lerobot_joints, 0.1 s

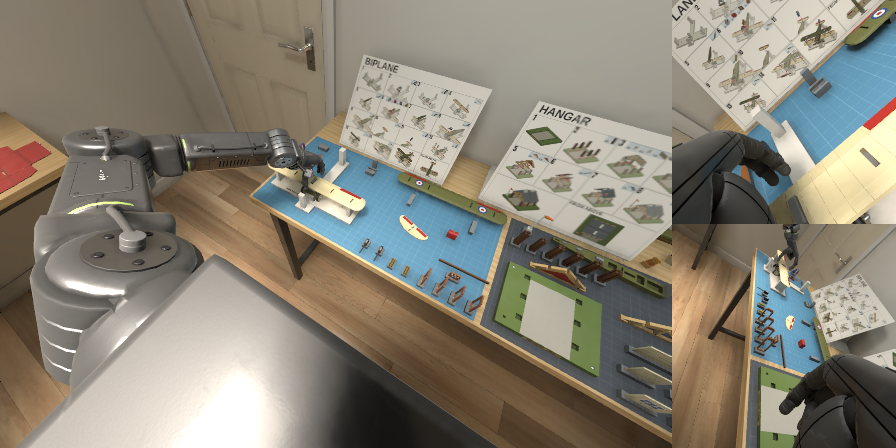R joints 80 114 -86 113 126 -68 -70, 300 -448 1043, 0 0 -100, 50 86 0, 28, tips 12 12 105, 13 67 105, 5 37 62, -9 34 55, -18 33 50. L joints 52 72 -75 98 49 -40 43, 524 383 882, 0 0 -100, -100 -1 0, 63, tips 12 -2 105, 20 -78 106, 5 -78 105, -8 -34 49, -18 -34 44. Torso joints 772. Base. Head 32 56. Camera 112 38 1429, 47 30 -83, 54 -84 0
{"right_j1.pos": 79.6, "right_j2.pos": 114.4, "right_j3.pos": -85.6, "right_j4.pos": 113.1, "right_j5.pos": 126.4, "right_j6.pos": -67.7, "right_j7.pos": -69.9, "right_grip.pos": 34, "right_thumb_x.pos": 12.4, "right_thumb_y.pos": 11.6, "right_thumb_z.pos": 104.5, "right_index_x.pos": 12.7, "right_index_y.pos": 66.7, "right_index_z.pos": 105.5, "right_middle_x.pos": 5.0, "right_middle_y.pos": 36.8, "right_middle_z.pos": 62.3, "right_ring_x.pos": -8.7, "right_ring_y.pos": 33.8, "right_ring_z.pos": 55.3, "right_little_x.pos": -18.2, "right_little_y.pos": 32.6, "right_little_z.pos": 50.0, "left_j1.pos": 51.8, "left_j2.pos": 72.0, "left_j3.pos": -74.8, "left_j4.pos": 97.9, "left_j5.pos": 49.4, "left_j6.pos": -39.6, "left_j7.pos": 43.1, "left_grip.pos": 78, "left_thumb_x.pos": 12.2, "left_thumb_y.pos": -2.2, "left_thumb_z.pos": 104.8, "left_index_x.pos": 20.2, "left_index_y.pos": -77.6, "left_index_z.pos": 105.6, "left_middle_x.pos": 5.2, "left_middle_y.pos": -78.2, "left_middle_z.pos": 105.4, "left_ring_x.pos": -8.2, "left_ring_y.pos": -34.2, "left_ring_z.pos": 49.1, "left_little_x.pos": -18.3, "left_little_y.pos": -34.5, "left_little_z.pos": 43.9, "t1.pos": 771.5, "forward.pos": 0.0, "left.pos": 0.0, "turn_left.pos": 0.0, "pan.pos": 32.4, "tilt.pos": 56.3}

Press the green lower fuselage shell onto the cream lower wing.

{"right_j1.pos": 79.6, "right_j2.pos": 114.4, "right_j3.pos": -85.5, "right_j4.pos": 113.1, "right_j5.pos": 126.4, "right_j6.pos": -67.7, "right_j7.pos": -69.9, "right_grip.pos": 35, "right_thumb_x.pos": 12.5, "right_thumb_y.pos": 11.6, "right_thumb_z.pos": 104.5, "right_index_x.pos": 13.0, "right_index_y.pos": 66.8, "right_index_z.pos": 105.4, "right_middle_x.pos": 5.1, "right_middle_y.pos": 36.8, "right_middle_z.pos": 62.4, "right_ring_x.pos": -8.8, "right_ring_y.pos": 33.8, "right_ring_z.pos": 55.2, "right_little_x.pos": -18.0, "right_little_y.pos": 32.6, "right_little_z.pos": 50.1, "left_j1.pos": 54.3, "left_j2.pos": 74.1, "left_j3.pos": -73.4, "left_j4.pos": 101.0, "left_j5.pos": 52.8, "left_j6.pos": -43.1, "left_j7.pos": 41.1, "left_grip.pos": 84, "left_thumb_x.pos": 12.2, "left_thumb_y.pos": 1.0, "left_thumb_z.pos": 104.6, "left_index_x.pos": 20.2, "left_index_y.pos": -80.0, "left_index_z.pos": 105.5, "left_middle_x.pos": 5.1, "left_middle_y.pos": -80.1, "left_middle_z.pos": 105.3, "left_ring_x.pos": -8.2, "left_ring_y.pos": -33.3, "left_ring_z.pos": 54.2, "left_little_x.pos": -18.2, "left_little_y.pos": -33.5, "left_little_z.pos": 47.2, "t1.pos": 771.5, "forward.pos": 0.1, "left.pos": -0.1, "turn_left.pos": 0.0, "pan.pos": 32.4, "tilt.pos": 56.3}
